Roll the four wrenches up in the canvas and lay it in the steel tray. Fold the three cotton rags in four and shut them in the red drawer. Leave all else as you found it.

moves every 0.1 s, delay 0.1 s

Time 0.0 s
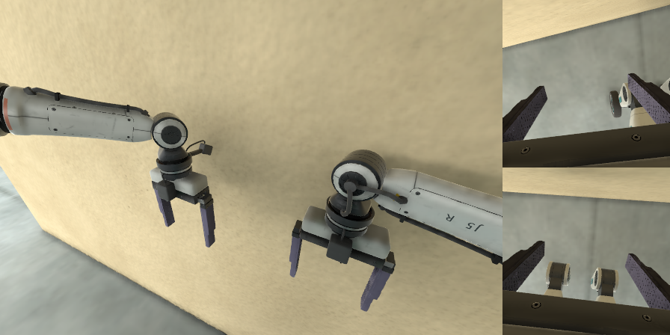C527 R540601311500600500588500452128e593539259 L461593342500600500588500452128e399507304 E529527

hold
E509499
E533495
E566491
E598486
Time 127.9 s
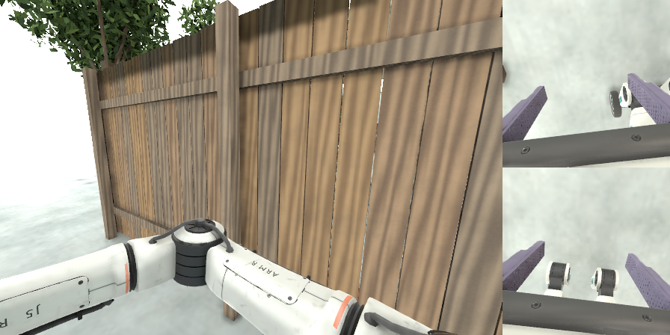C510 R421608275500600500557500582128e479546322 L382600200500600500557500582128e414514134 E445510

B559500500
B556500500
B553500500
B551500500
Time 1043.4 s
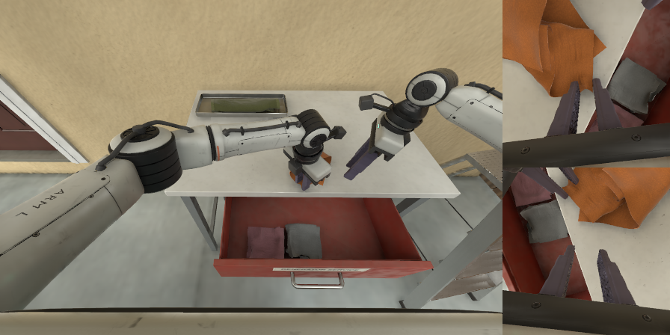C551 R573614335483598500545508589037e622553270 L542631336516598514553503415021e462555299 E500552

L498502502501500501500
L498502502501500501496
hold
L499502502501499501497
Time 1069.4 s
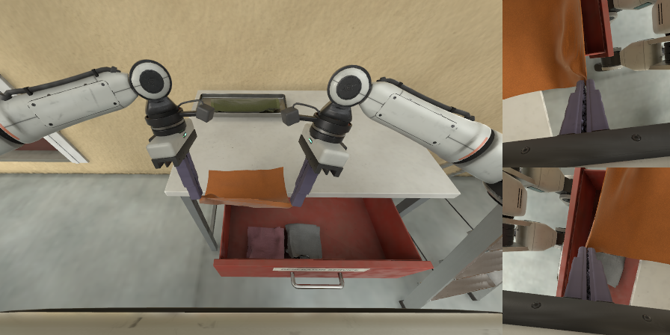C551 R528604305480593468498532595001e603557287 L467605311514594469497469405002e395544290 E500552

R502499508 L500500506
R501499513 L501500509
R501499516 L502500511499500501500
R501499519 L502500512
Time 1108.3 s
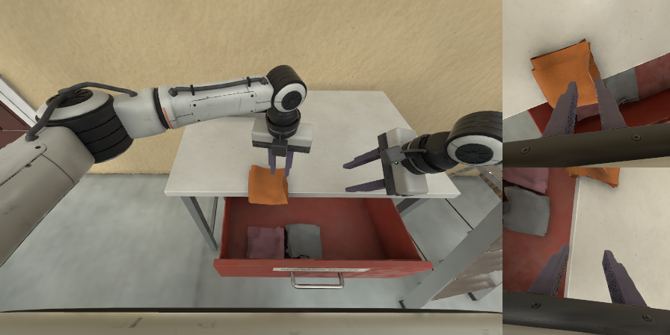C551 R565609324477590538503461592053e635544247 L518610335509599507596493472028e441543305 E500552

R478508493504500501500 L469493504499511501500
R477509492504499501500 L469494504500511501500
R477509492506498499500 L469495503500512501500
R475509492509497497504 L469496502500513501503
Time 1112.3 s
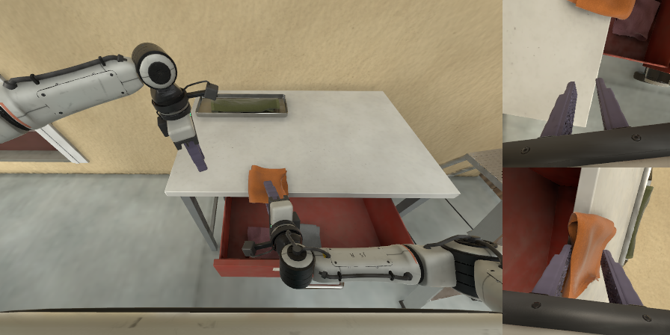C551 R514629329488546588494411545047e596590267 L466605337510599500533496406031e398541293 E500552

R500494498
R501496499
hold
R500500500
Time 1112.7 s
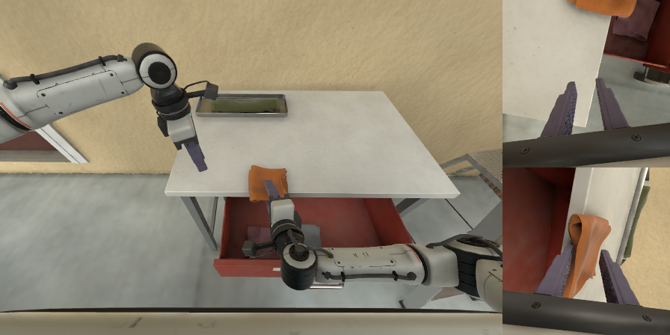C551 R514627329488546588494411545042e597589267 L466605337510599500533496406031e398541293 E500552

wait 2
R500502499500500500492
R500503498500500500484
R500503497
R500503498500500500477
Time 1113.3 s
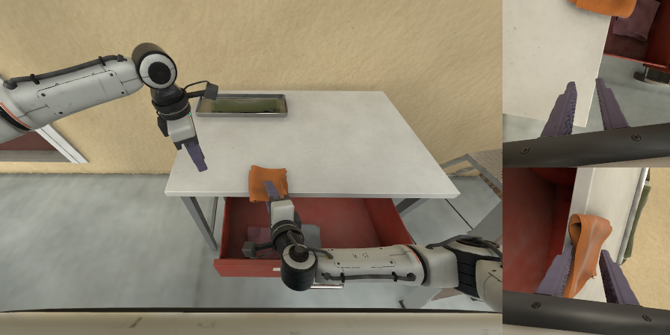C551 R514628329488546588494411545042e597590267 L466605337510599500533496406031e398541293 E500552

R501503498
R500503498500500500470
R500503498
R500503499
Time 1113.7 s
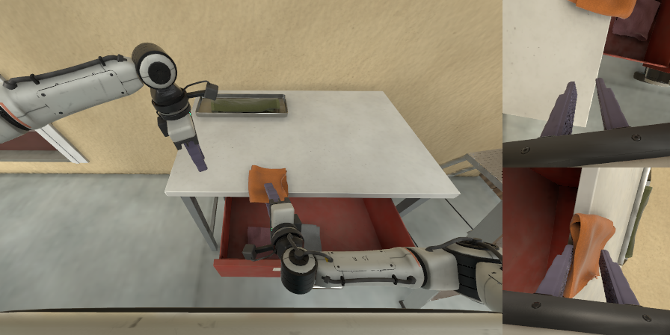C551 R514629328488546588494411545033e597590266 L466605337510599500533496406031e398541293 E500552

hold
hold
hold
hold
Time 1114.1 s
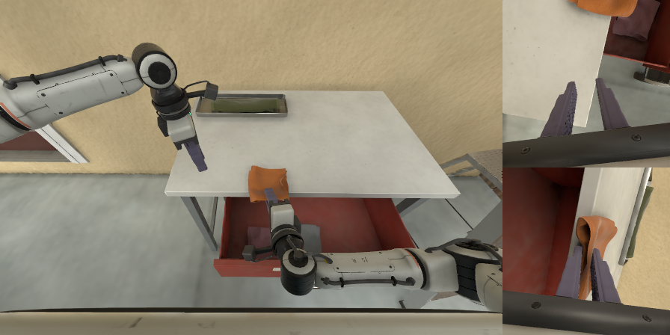C551 R514630327488546588494411545014e596590266 L466605337510599500533496406031e398541293 E500552

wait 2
R500501499500500500493
R500502499500500500493
R500501499500500500493e500499503
hold
R500500500
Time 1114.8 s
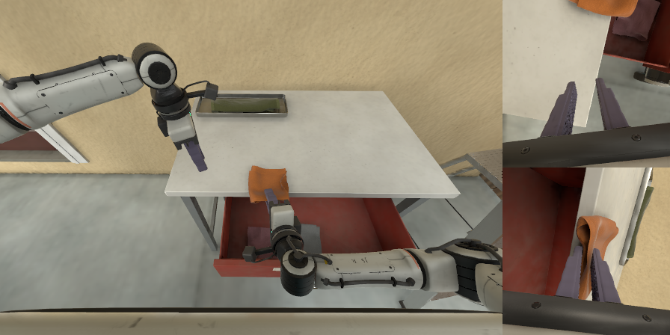C551 R514630327488545588494411545011e596590266 L466605337510599500533496406031e398541293 E500552

R500500500500500500495
R500500500500500500495
R500500500500500500495
hold
hold
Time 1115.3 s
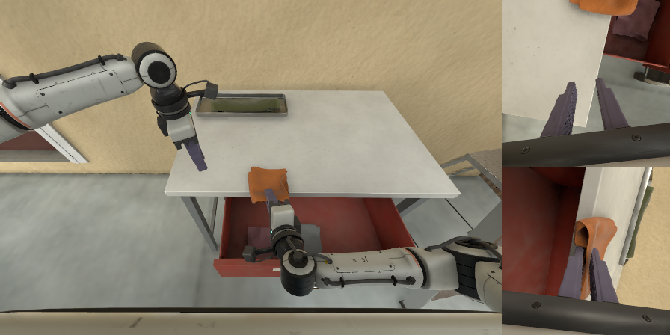C551 R514630327488545588494411545006e597590266 L466605337510599500533496406031e398541293 E500552

hold
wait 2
R500498501498501500490
R500495501495501500500
R500492502492500499500
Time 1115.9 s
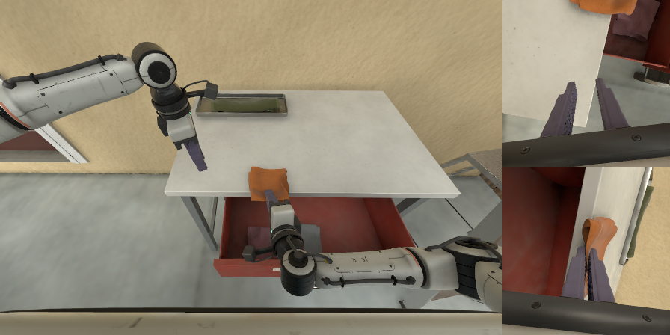C551 R514629327489546588494411546006e596590267 L466605337510599500533496406031e398541293 E500552

R500490503491501499500
R500488504490501499500
R499488504489501498500
R499487505488502498500
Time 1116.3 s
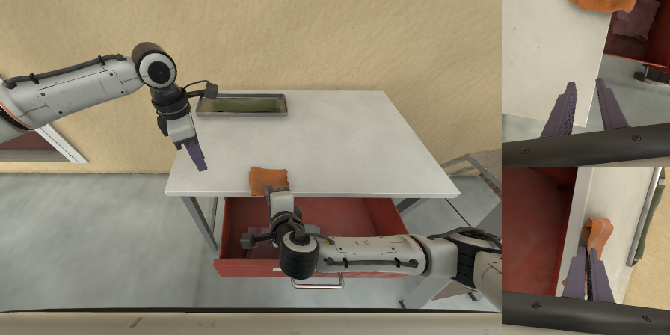C551 R514625329491559580493420559005e595586272 L466605337510599500533496406031e398541293 E500552

R500487505488502499500
R500487505488502499500
R500487505488502499500
R500487505487502499500
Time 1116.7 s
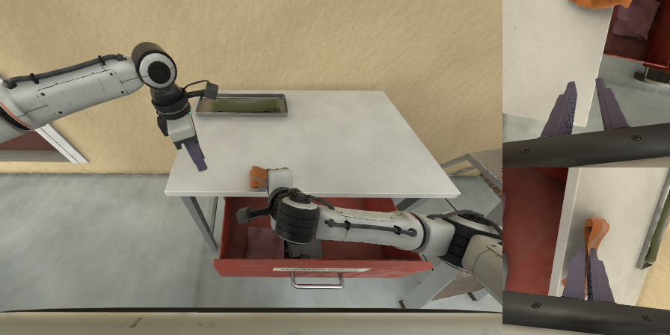C551 R514619331494573568493432573005e591582279 L466605337510599500533496406031e398541293 E500552

R500487504487502499500
R500488503488502499500
R500488503488502499500
R501487502488503499500
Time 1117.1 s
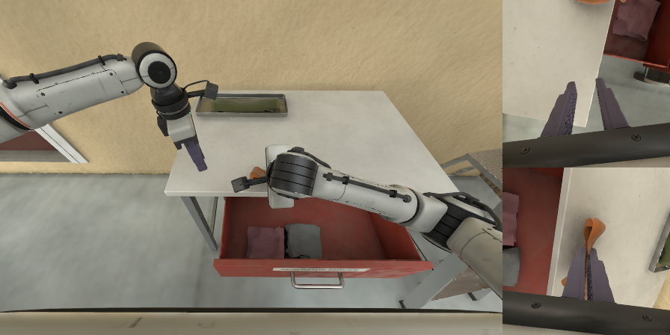C551 R514614332496583555495445583005e587579283 L466605337510599500533496406031e398541293 E500552

R501487501487503500500e490486514
R500487501487502500500e493481515
R500486502488502500500e494477516
R500487501488502500500e495477515
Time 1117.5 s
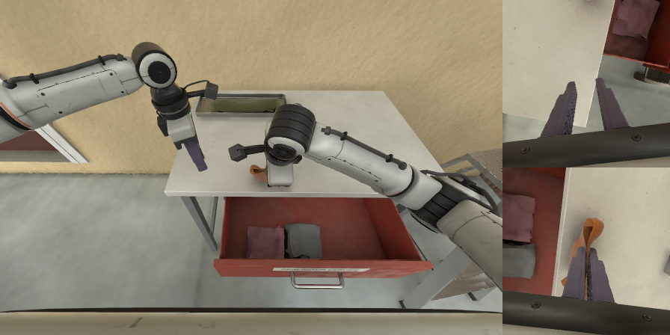C551 R514608333499592538498462592005e583573289 L466605337510599500533496406031e398541293 E500552

R500489500489502500500e496477513
R501491499492502500500e498481509
R501493499494501500500e498487506
Re499493503
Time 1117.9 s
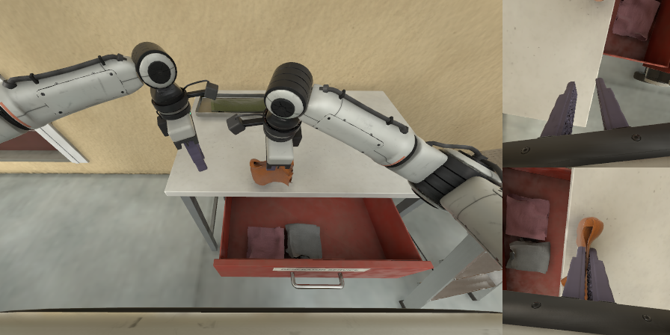C551 R514603333500597524500476597005e582564295 L466605337510599500533496406031e398541293 E500552

R500499501499500500500
hold
R500500500
hold
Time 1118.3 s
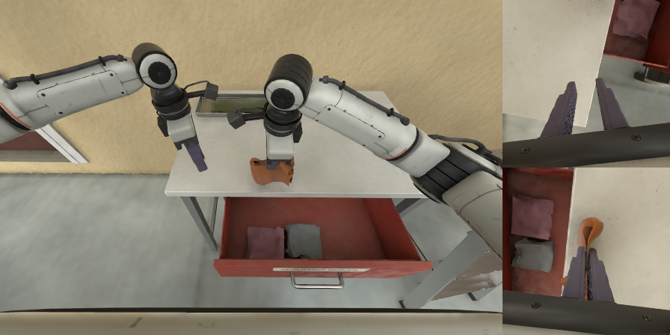C551 R515602333500598521501479598005e581562296 L466605337510599500533496406031e398541293 E500552

hold
hold
hold
hold
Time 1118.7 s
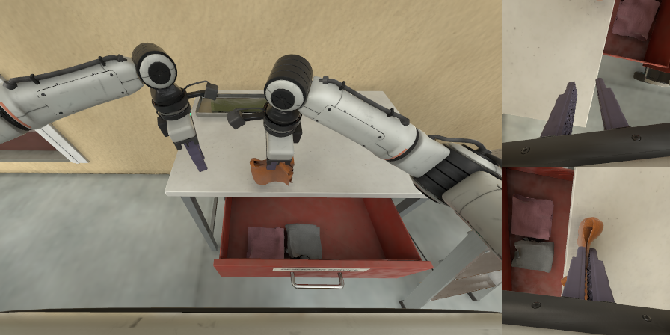C551 R515603333500598521501479598005e581562296 L466605337510599500533496406031e398541293 E500552

hold
hold
hold
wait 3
R503498497499503500500
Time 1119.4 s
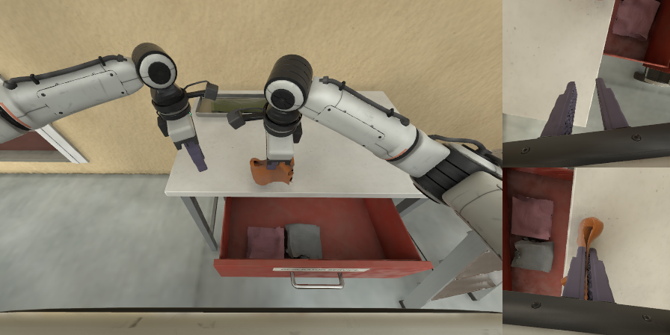C551 R515603333500598521501479598005e581562296 L466605337510599500533496406031e398541293 E500552

R507496494497506501500e507495500
R511495491496508502500e514490500
R514494488495510503500e517487499
R517493486495512503500e519488497
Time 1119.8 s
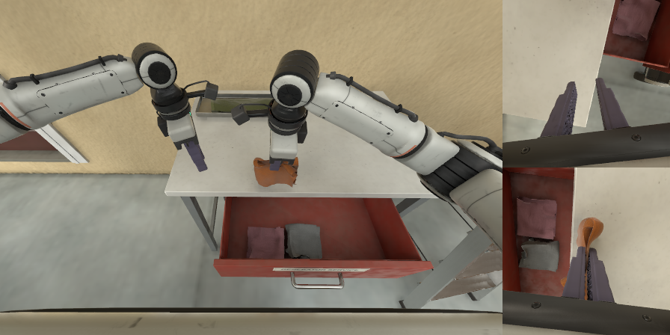C551 R518601330500599517511483598005e587558295 L466605337510599500533496406031e398541293 E500552

R518494485494513503500e522488495
R519495486494513503500e523487494
R519495486494513503500e524487492
R519496486494513503500e523487491
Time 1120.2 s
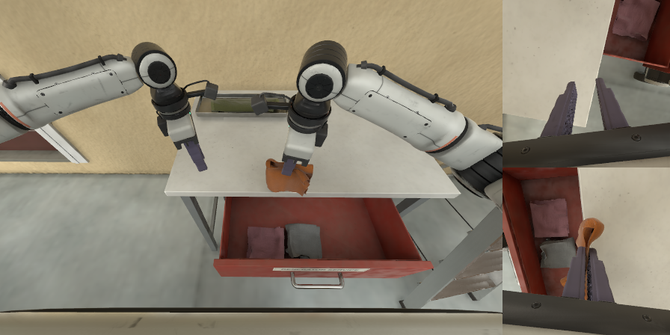C551 R526598324498600510530492595005e597553292 L466605337510599500533496406031e398541293 E500552

R520498487494513503500e524487489
R521500488495513502500e524487488
R522500488496514501500
R523501488497514500500
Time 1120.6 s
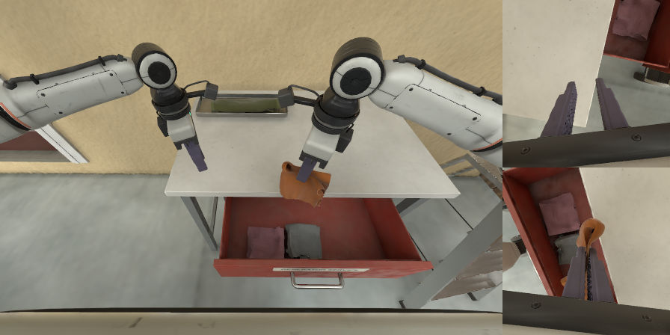C551 R535598318495600503549500587005e607548287 L466605337510599500533496406031e398541293 E500552

R524502488498514500500
R525503488498515500500
R526503488497515500500
R526503488497514500500
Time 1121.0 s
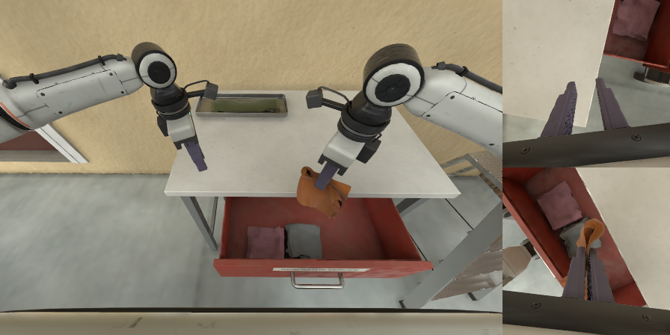C551 R546598312495600501567503574005e616548279 L466605337510599500533496406031e398541293 E500552

R526505489497514500500
R525505490497514499500
R525505491497514499500
R525506493498515500500
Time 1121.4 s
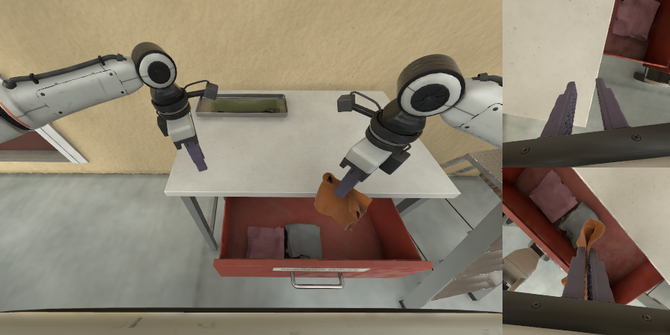C551 R557600308495600498581505558005e624548269 L466605337510599500533496406031e398541293 E500552

R525506495498515500500
R524507496498512499500
R524508497499510498500
R524510498499510498500
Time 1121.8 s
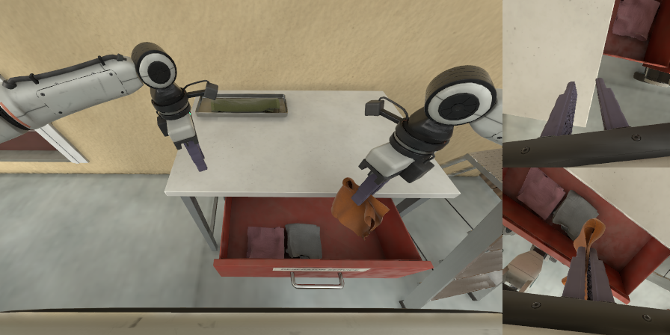C551 R568603305495600496591506541005e629547260 L466605337510599500533496406031e398541293 E500552

R524512499500510498500
R524514499500510498500
R524516499500509499500
R524518499499509499500
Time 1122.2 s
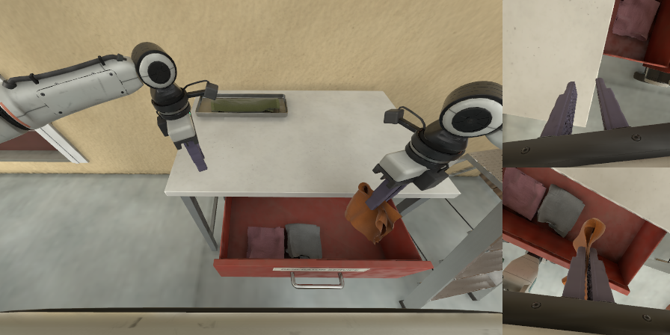C551 R578609305497600496596504526005e633545252 L466605337510599500533496406031e398541293 E500552

R523519499499509498500
R521520499500510498500
R519520499500510498500
R518520500499509498500
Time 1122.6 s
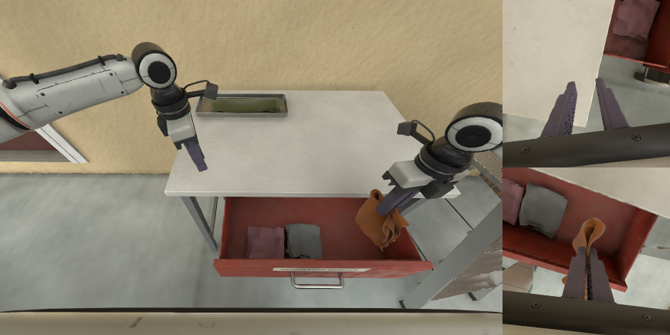C551 R588617304498600495599502512005e634545247 L466605337510599500533496406031e398541293 E500552

R516520500499508498500
R514520500500506498500
R513521500501503497500
R512522500501501496500
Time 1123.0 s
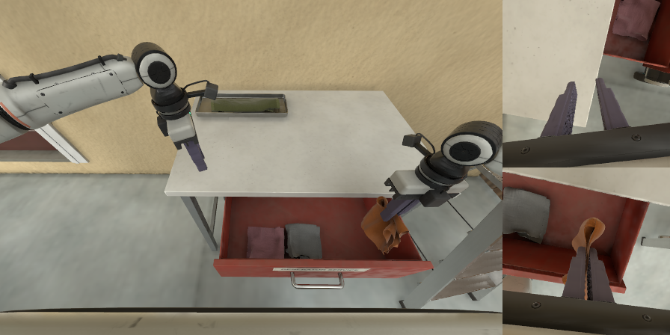C551 R594626304501600495600499502005e635546246 L466605337510599500533496406031e398541293 E500552

R511524500500501496500
R511525500500501497500
R510525500500501497500
R509524500500501497500
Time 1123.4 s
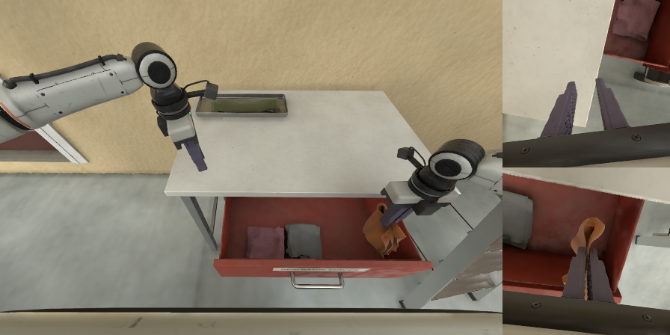C551 R599636304505600495600495501005e634549246 L466605337510599500533496406031e398541293 E500552

R506523501501501497500
R504519500500501497500
R503513500
R502507500
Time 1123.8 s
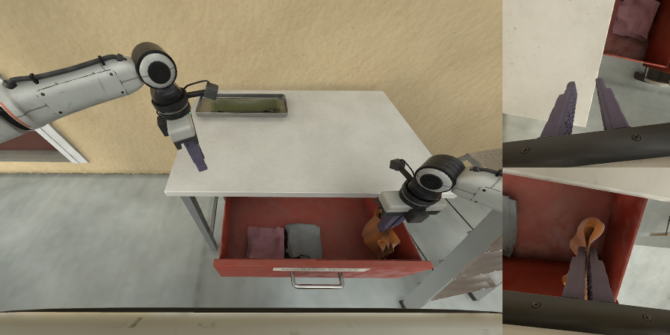C551 R602646304510599494599490500005e632553249 L466605337510599500533496406031e398541293 E500552

hold
hold
hold
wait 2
R500503501501500498500
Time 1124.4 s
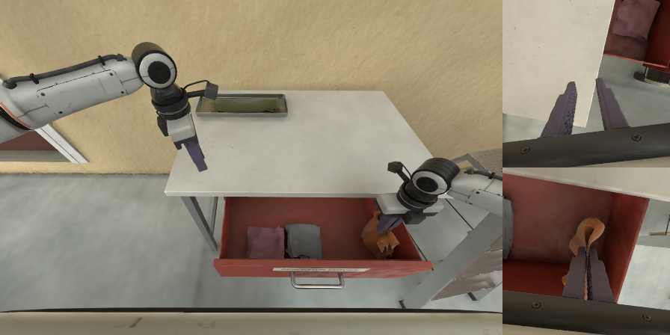C551 R602647304510599494599490500005e632553248 L466605337510599500533496406031e398541293 E500552

R500506501501500497500
R500509501500500495500
R500511501499500494500
R499513501500500494500
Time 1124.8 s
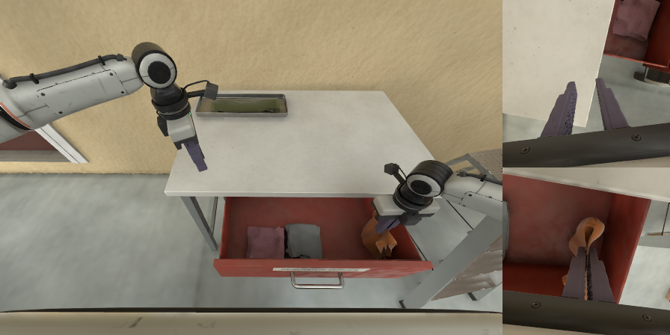C551 R602650305516599495599484500005e631556251 L466605337510599500533496406031e398541293 E500552

R498512501500500494500
R496511500500500494500
R493511500500500494500
R490510501500500494500
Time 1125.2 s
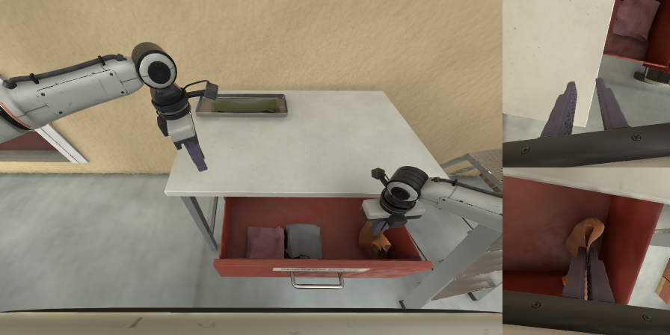C551 R601655305523597494597477500005e628560254 L466605337510599500533496406031e398541293 E500552

R489509501500500494500
R489509501500500494500
R490509501500500495500
R490509501500500495500e488508513
